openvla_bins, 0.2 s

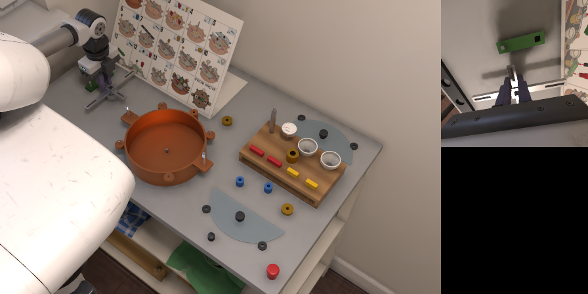R -340 -184 1493, -1 61 80, 62 -62 48, 14. Base. Camera 1949, 1 -61 -80

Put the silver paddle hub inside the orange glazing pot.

148 120 100 128 146 152 1 128 128 128
